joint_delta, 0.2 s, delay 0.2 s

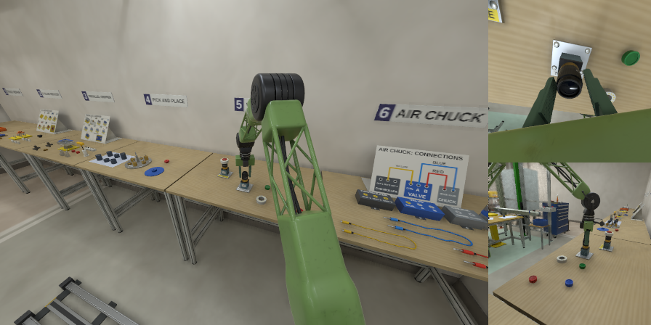R joints -8 38 92 0 50 7, 893 121 89, 0 0 -100, 2 -100 0, 48. Torso joints 529. Base. Camera 31 188 639, 88 -6 -46, -7 -100 0

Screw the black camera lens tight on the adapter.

R500500501500498127500 B500500500
